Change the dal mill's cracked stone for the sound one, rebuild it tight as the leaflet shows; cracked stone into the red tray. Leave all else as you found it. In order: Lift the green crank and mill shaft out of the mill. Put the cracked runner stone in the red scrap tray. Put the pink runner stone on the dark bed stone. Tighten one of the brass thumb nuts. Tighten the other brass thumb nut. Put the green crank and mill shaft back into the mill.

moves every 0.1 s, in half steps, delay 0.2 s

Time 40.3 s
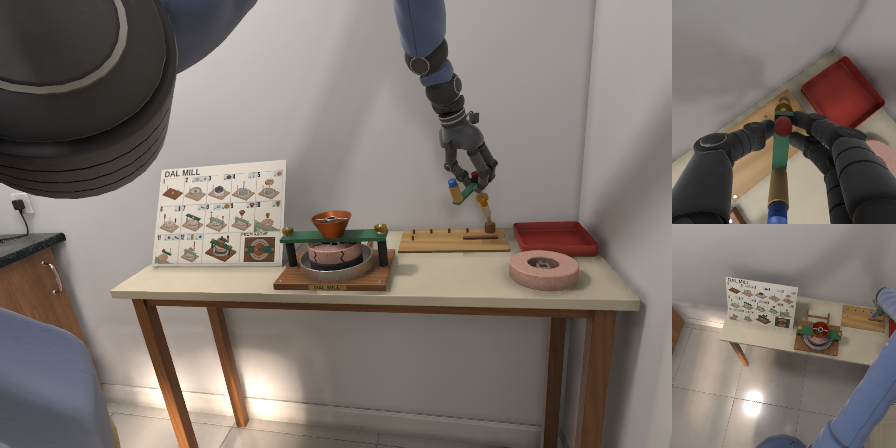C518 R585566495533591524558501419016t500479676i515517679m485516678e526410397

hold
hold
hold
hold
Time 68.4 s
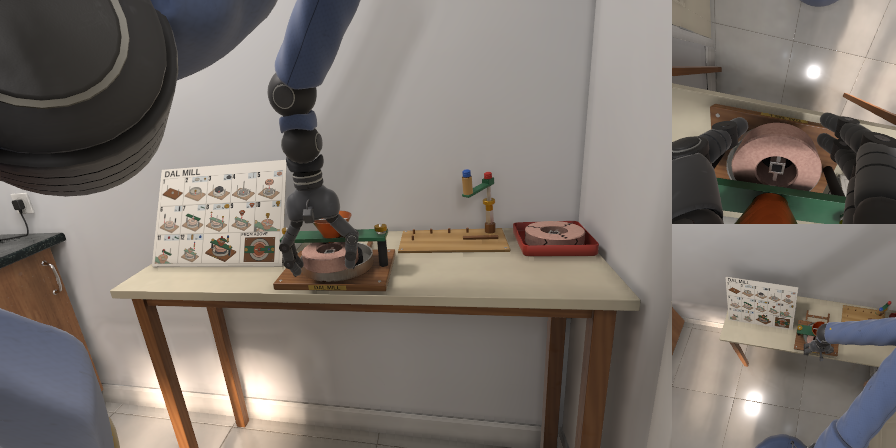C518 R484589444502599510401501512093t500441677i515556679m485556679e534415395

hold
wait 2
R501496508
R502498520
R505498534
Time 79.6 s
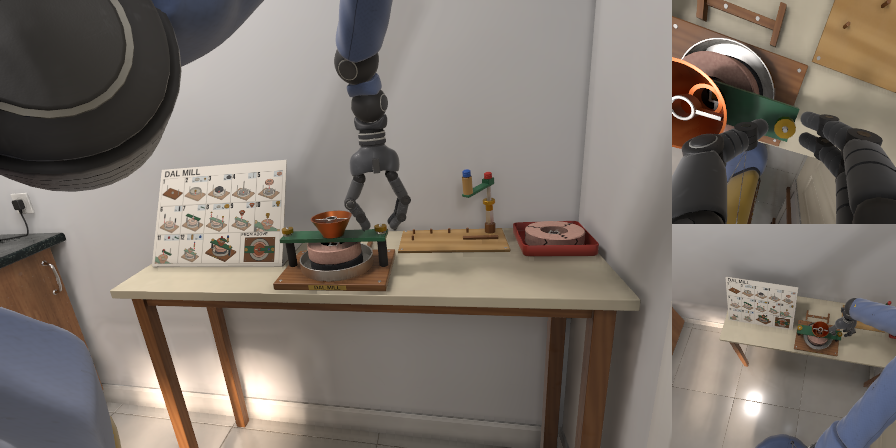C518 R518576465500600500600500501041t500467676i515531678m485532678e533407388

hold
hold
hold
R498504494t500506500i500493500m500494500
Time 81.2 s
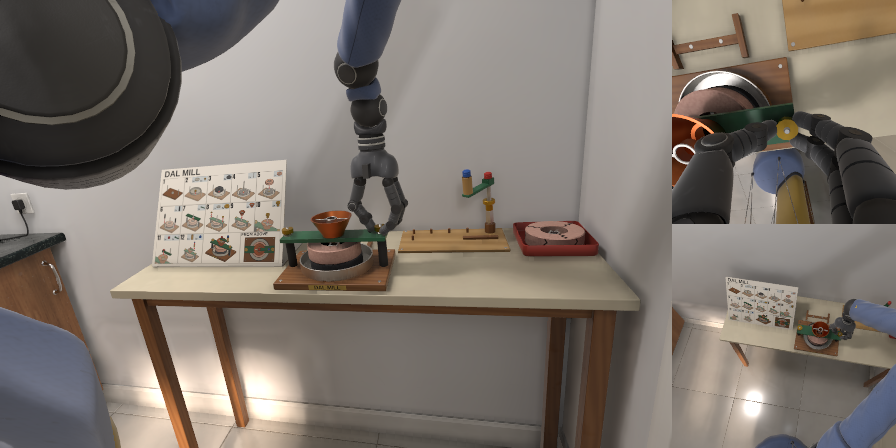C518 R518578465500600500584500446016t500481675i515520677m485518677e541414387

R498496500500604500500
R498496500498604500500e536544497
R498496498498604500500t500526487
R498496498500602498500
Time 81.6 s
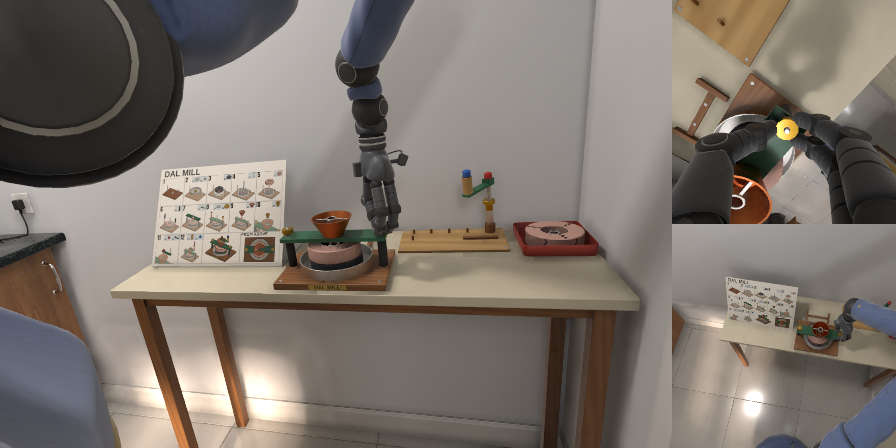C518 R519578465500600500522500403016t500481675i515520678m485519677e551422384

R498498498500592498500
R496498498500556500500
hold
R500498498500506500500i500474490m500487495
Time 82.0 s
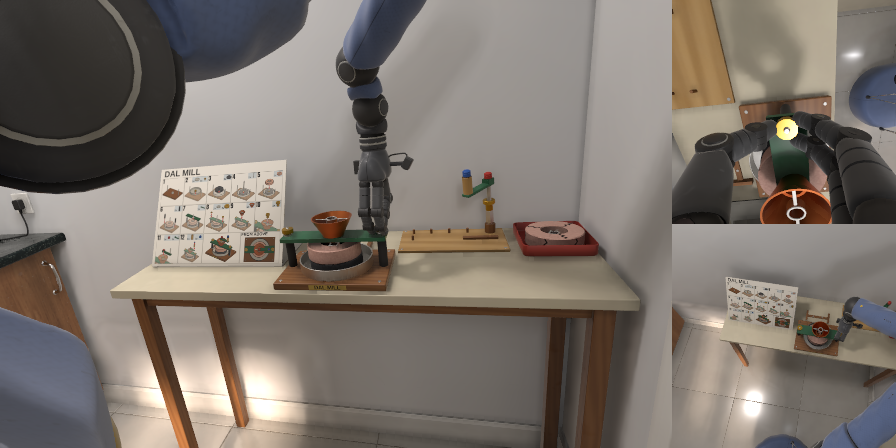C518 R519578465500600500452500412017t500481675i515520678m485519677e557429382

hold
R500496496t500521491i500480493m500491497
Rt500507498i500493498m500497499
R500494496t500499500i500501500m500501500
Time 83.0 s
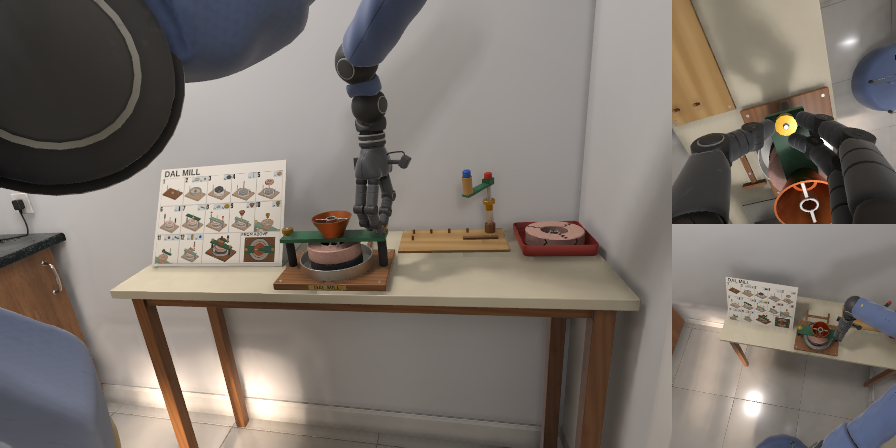C518 R519575465500600500444500417022t500476675i515525678m485517675e558429381

R562406521502460496500t500474500i500526500m500528501e468436478
R591412533504442494500t500479500i500521499m500522500e460434481
R608424539503434492500i500513500m500514500e459446491
R612438543501434492500e460462505
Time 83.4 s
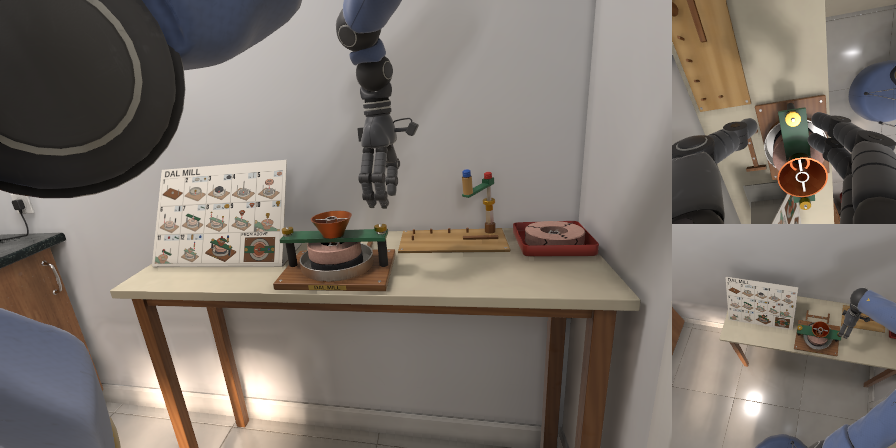C518 R526557468502600501459502409078t500449677i515550678m485549678e554417374

R616456551501438492500i500502500e464480523
R617476555501444492500e471498538
R615496557501450492500e478518552
R613512559501456492500
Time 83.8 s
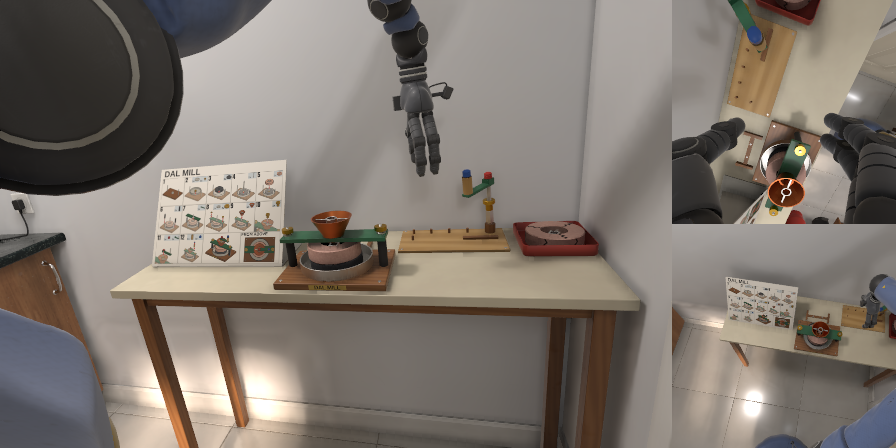C518 R550544478505600504507503400103t500437677i515562678m485562678e545406373

R611520559501460492500
R609520557503462492500
R592516549503466492500
R571514534502474494500
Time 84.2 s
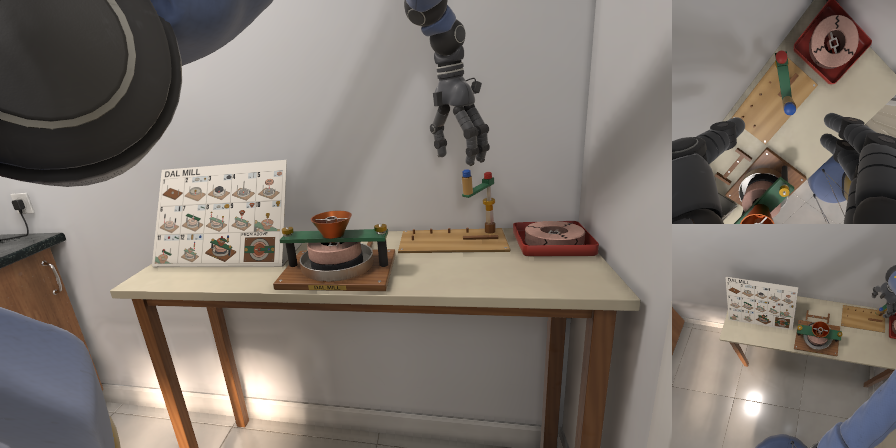C518 R576546492509599505541501409104t500436677i515563678m485562678e540411385

R539506517502486496500
hold
hold
hold
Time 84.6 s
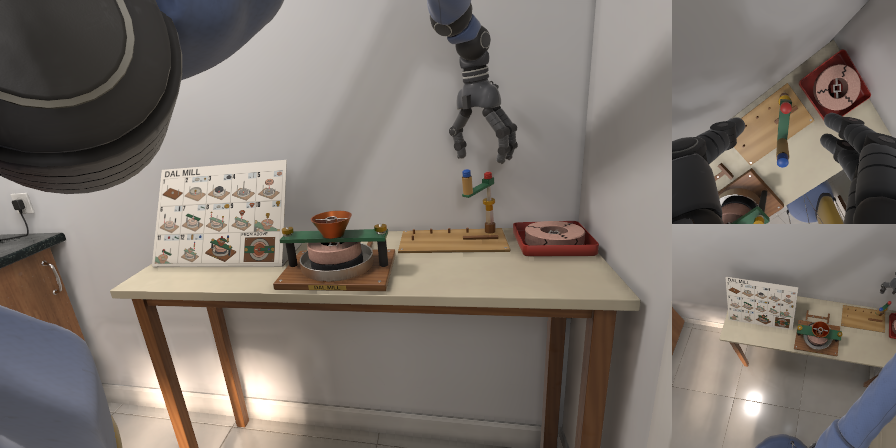C518 R592549500511599507558500418104t500436677i515563678m485562678e539418393

hold
hold
hold
hold
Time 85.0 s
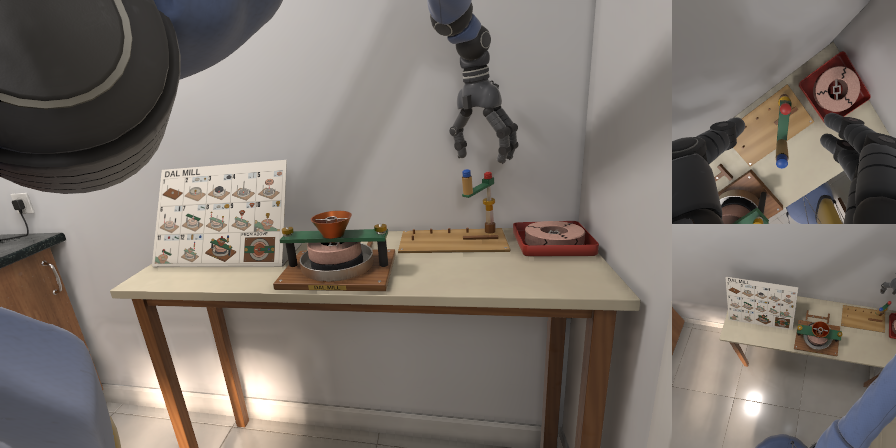C518 R591549500511599508558500418104t500436677i515563678m485562678e539418393

R498496498
hold
R498498496
hold
hold
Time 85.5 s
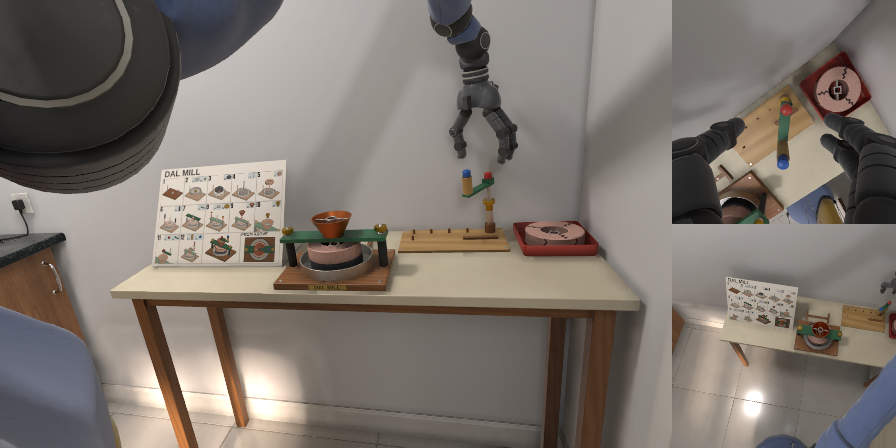C518 R591549500511599508558500418104t500436677i515563678m485562678e539418393

R502520498t500506500i500496500m500496500
R504546498t500513500i500488500m500488500
R506562498502502502500i500488500m500488500
R508564499i500488500m500488500
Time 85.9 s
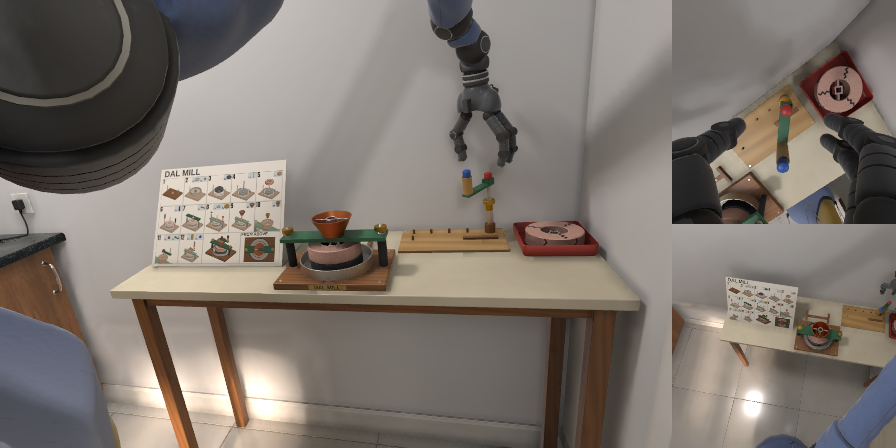C518 R592553500511599508558500418098t500440677i515560678m485560678e540419394

R506554498t500503500i500488500m500488500
R502538498t500504500i500488500m500488500
R500520498t500511500i500488500m500488500
R500508498t500512500i500488500m500488500
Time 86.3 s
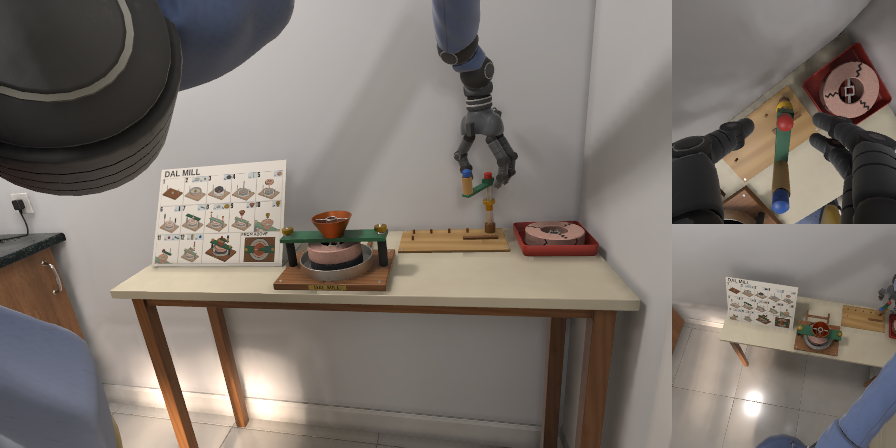C518 R593567501510599508557501418073t500449677i515545678m485544678e544428397

Rt500512500i500488500m500488500
Rt500512500i500488500m500488500
Rt500512500i500488500m500488500
R498498498t500512500i500488500m500487500
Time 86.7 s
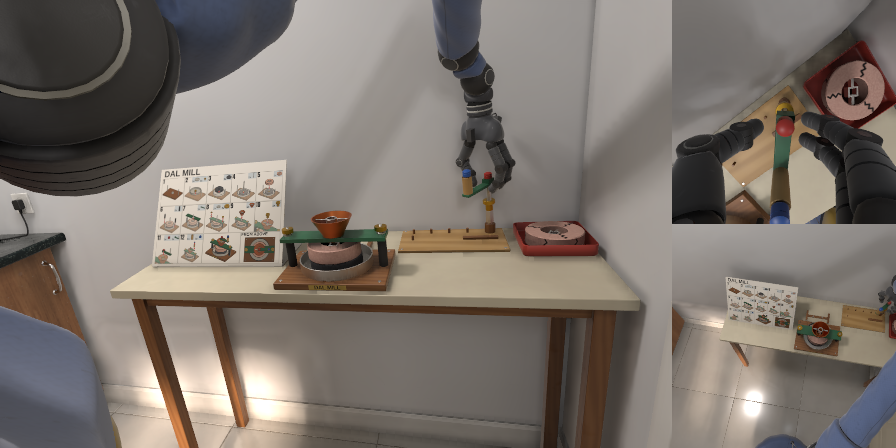C518 R593569501511599509557501418044t500463677i515530678m485530678e545430397

Rt500512500i500494500m500494500
R500496496t500511500i500494500m500494500
Rt500504498i500495498m500495498
Rt500513493i500486494m500485494
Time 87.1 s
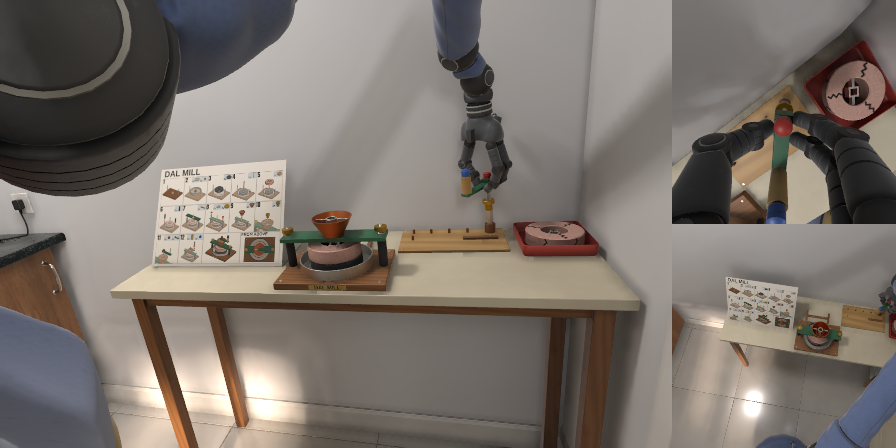C518 R593569501511599509557501418019t500477677i515519679m485519679e545430398

R500490498498500502500t500523488i500478490m500478490
R500480500496500506500t500526487i500478490m500478490
R498468498496500504500t500527487
R496458494t500528487i500477490m500477490
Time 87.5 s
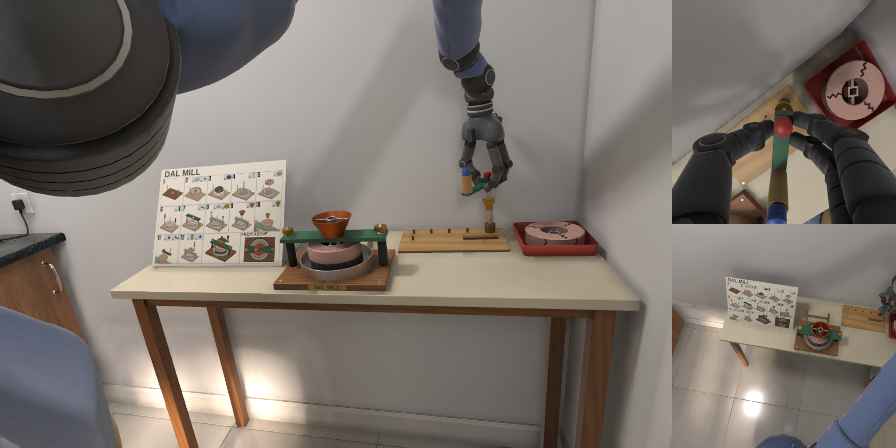C518 R594569501509599508557501418016t500478676i515517678m485516678e544430398

R496448494
R494446495500504502500
R477442490502526506500
R459438483503552508500
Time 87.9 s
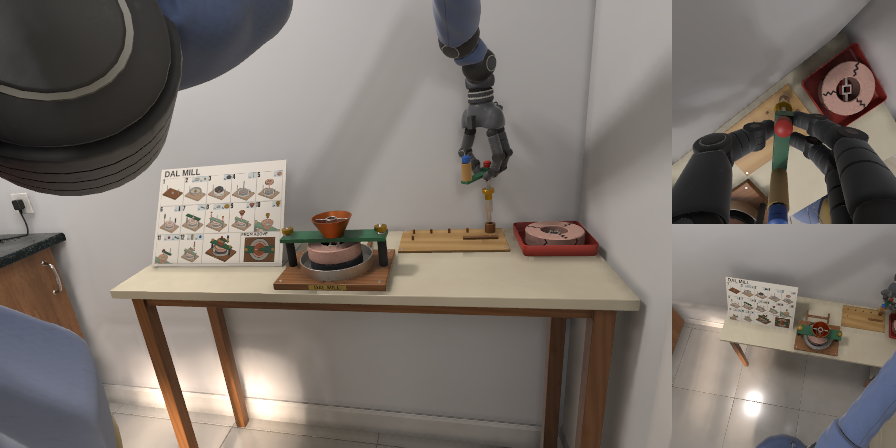C518 R593560501508599506557501418016t500479676i515517678m485516678e543427397

R442442477503572512500
R432452473503586514500
R429460470501592516500
R429460472499594518500
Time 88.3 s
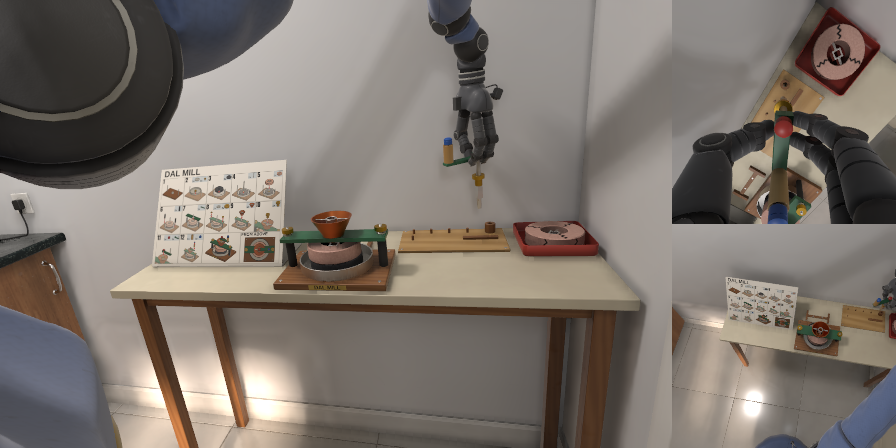C518 R584549497504600507517506402016t500479676i515517678m485516678e546421389

R429460472495592518500
R427460472493592517500
R425460472493592517500
R427462472491592517500
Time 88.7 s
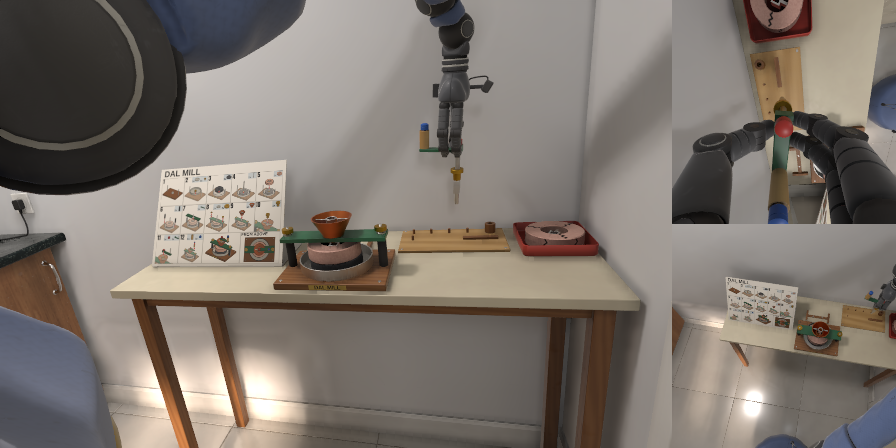C518 R568541492496600507449504414016t500479676i515517677m485516678e556423377

R429462472489590517500
R430462474487588517500
R432468473487586517500
R434474473485586517500
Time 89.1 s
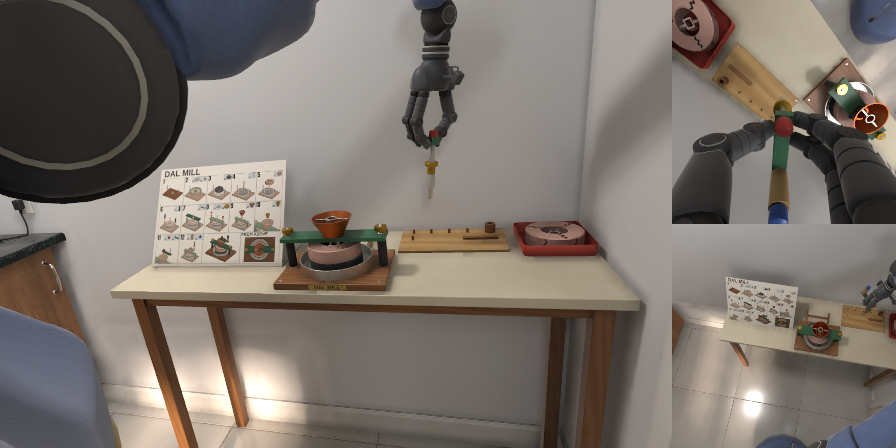C518 R553534486489599508406492466016t500479676i515517677m485516678e565428370

R434478473485584515500
R436484473483582515500
R436488473481580516500
R436494473481578516500
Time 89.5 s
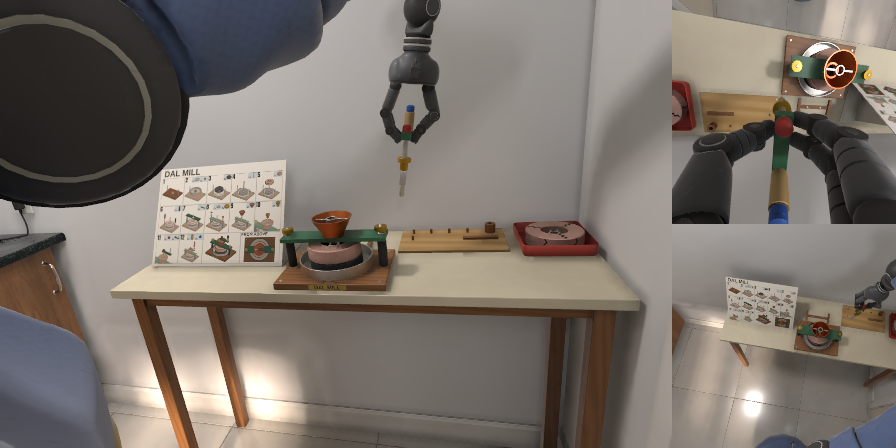C518 R539529481482598508406481529016t500479676i515517678m485516678e572437366

R438498475481578516500
R442500475481574516500e516544501
R444498476481570516500e506510496
R444498474479570514500e504508498
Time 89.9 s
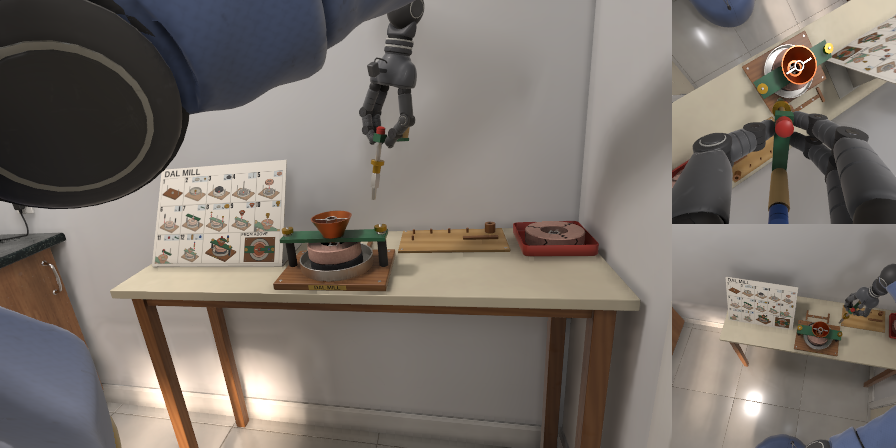C518 R525529476475597508442479579016t500479676i515517678m485516678e577448364

R442498473475574514500e510530501
R442500477477572516500e510530501
R452500480479562514500e501488490
R462498481483546511500e493462487
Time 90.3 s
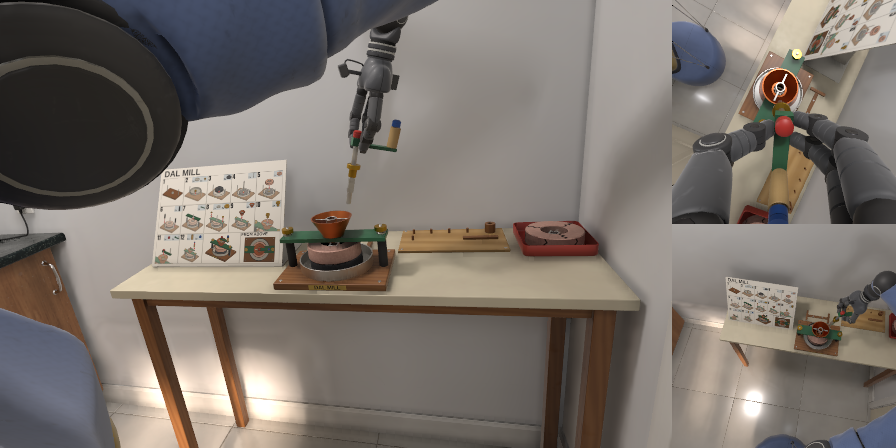C518 R512530472470595508494490599016t500479676i515517678m485516678e579452363

R481494487491524507500e493474493
hold
R502494498
hold
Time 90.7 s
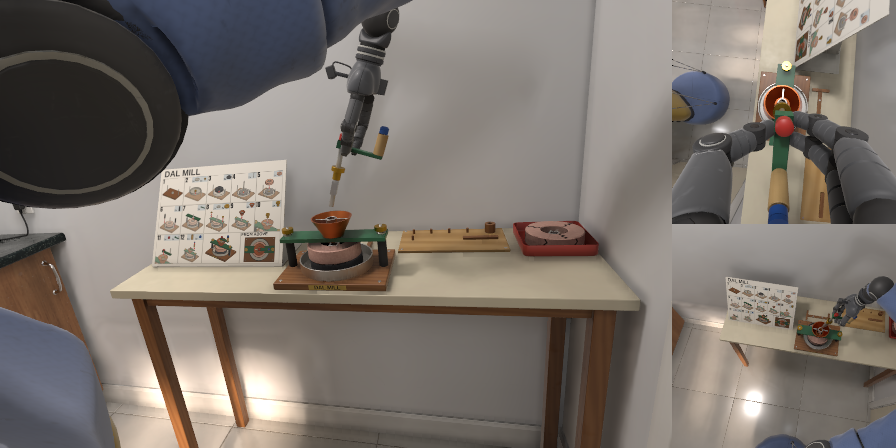C518 R506530469466594507522500598016t500479676i515517678m485516678e578448361

hold
hold
hold
hold
R496506494502500500500
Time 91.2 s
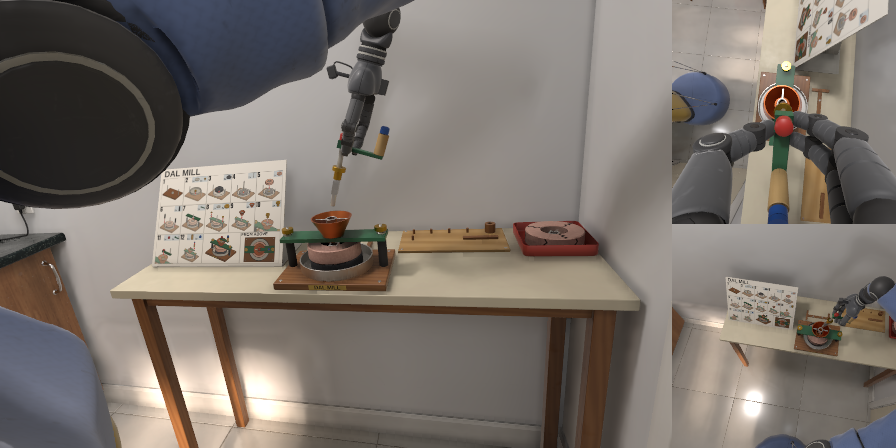C518 R506530469466594507522500598016t500479676i515517678m485516678e578448361

R491516493504500498500
R489522491
R489526491502502498500
R491526493502502498500
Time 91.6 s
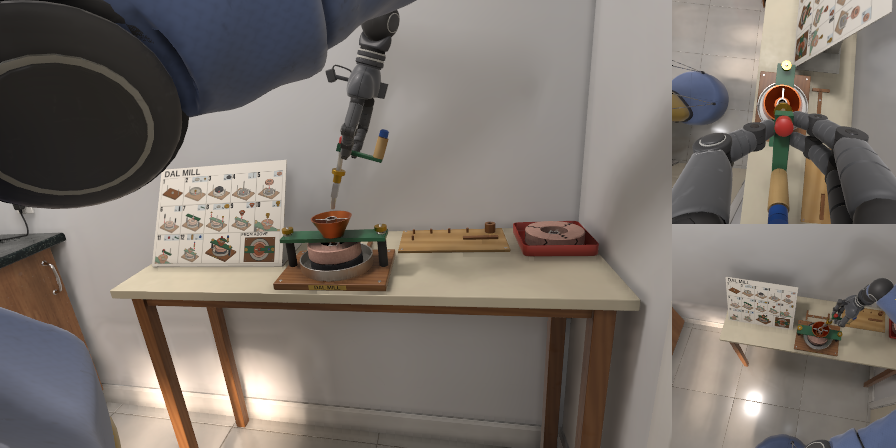C518 R505533469466594508522499598016t500479676i515517678m485516678e579448360

R494520496
R490518499
R486518499
R486516499
